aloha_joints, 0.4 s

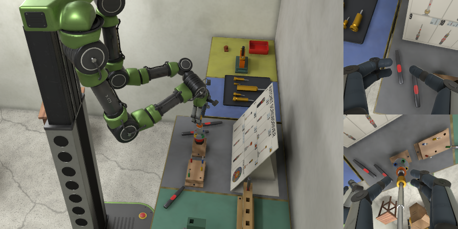R joints -34 9 99 20 -74 149, 472 86 1056, -1 0 -100, -43 -90 0, 41, tips 0 -30 146, 12 29 147, -12 29 146. L joints 22 -7 98 50 -81 51, 522 280 983, 58 0 -82, 0 -100 0, 32, tips 0 25 130, 12 -24 131, -12 -24 131. Torso joints 832. Base. Camera 424 -1361 2223, -4 78 -62, 100 4 -2
[0.391, -0.118, 1.712, 0.880, -1.418, 0.892, 0.25, 0.000, 0.025, 0.130, 0.012, -0.024, 0.131, -0.012, -0.024, 0.131, -0.590, 0.162, 1.726, 0.354, -1.284, 2.608, 0.33, 0.000, -0.030, 0.146, 0.012, 0.029, 0.147, -0.012, 0.029, 0.146, 0.832, 0.000, 0.000, 0.000]

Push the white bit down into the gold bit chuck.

[0.391, -0.117, 1.710, 0.879, -1.418, 0.892, 0.25, 0.000, 0.025, 0.130, 0.012, -0.024, 0.131, -0.012, -0.024, 0.131, -0.593, 0.147, 1.656, 0.357, -1.200, 2.576, 0.33, 0.000, -0.030, 0.146, 0.012, 0.029, 0.147, -0.012, 0.029, 0.146, 0.832, 0.000, 0.000, 0.000]
